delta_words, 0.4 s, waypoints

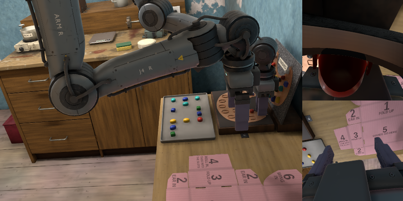R 157 408 630, 0 100 0, -7 0 -100, 94. L 295 561 870, 0 100 0, -7 0 -100, 16. Base. Camera 609, -6 48 88, 99 13 0

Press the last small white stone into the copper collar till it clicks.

R right 0 L up 2 open 11 B500500500
